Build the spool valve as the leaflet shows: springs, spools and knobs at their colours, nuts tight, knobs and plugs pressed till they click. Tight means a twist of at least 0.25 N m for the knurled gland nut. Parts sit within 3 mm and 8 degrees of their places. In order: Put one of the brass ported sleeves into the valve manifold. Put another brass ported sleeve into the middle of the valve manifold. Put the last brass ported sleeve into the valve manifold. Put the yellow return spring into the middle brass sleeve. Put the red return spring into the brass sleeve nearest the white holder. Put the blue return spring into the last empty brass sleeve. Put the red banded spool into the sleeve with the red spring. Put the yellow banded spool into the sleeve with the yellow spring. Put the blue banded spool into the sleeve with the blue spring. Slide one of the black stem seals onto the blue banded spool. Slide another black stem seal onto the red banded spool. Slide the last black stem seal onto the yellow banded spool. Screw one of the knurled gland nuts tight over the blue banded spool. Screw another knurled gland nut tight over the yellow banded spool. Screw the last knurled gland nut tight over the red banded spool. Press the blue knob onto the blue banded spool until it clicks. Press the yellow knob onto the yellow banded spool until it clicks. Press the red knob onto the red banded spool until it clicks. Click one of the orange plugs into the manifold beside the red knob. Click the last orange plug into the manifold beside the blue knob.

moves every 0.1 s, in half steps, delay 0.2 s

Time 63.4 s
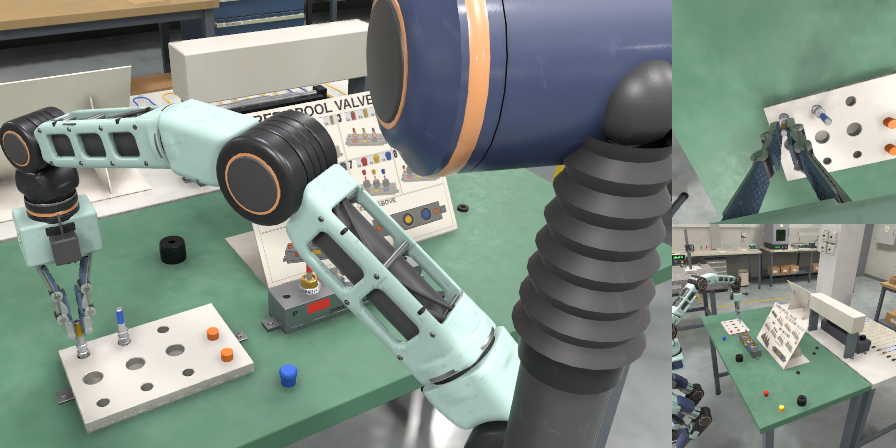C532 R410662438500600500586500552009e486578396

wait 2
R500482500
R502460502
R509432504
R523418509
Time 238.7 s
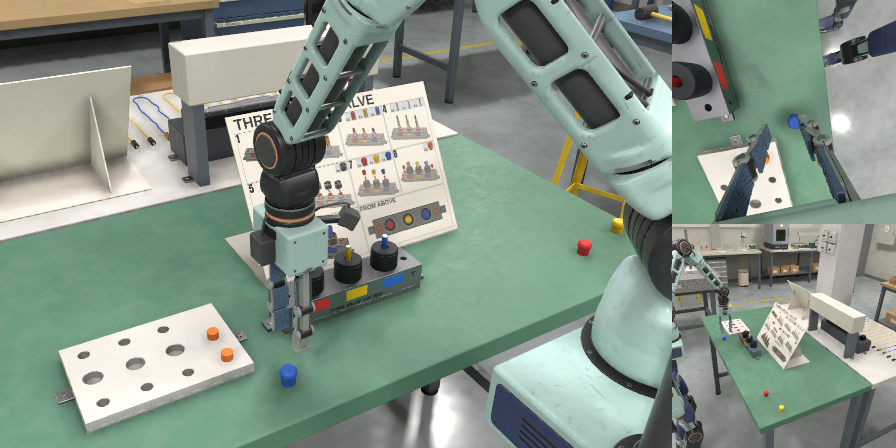C532 R486661433500600501561501421044e525522394

hold
hold
hold
R500514500
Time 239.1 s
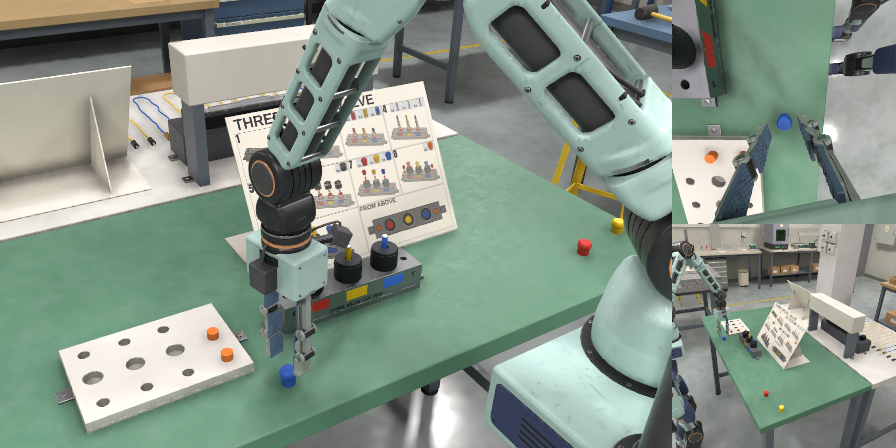C532 R486666430500600501572500431044e523524395

R500528498
R500530500
R500522502
R500514500
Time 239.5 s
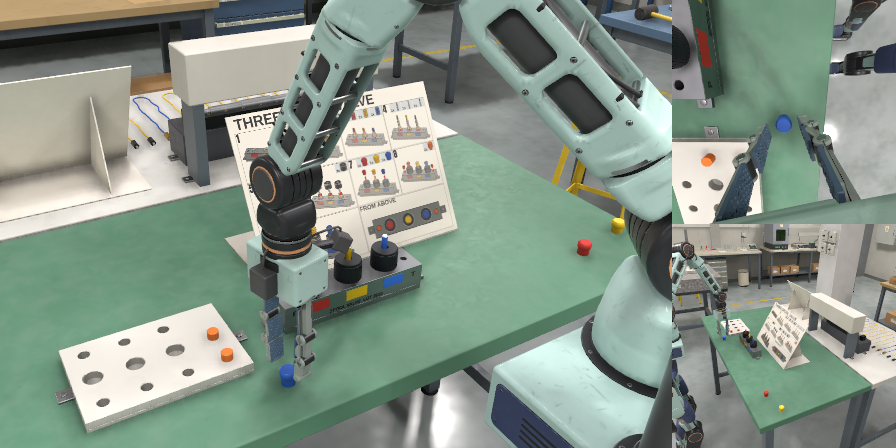C532 R486669430500600500572500431044e521525396

R500510500
hold
hold
R500500500500500502460
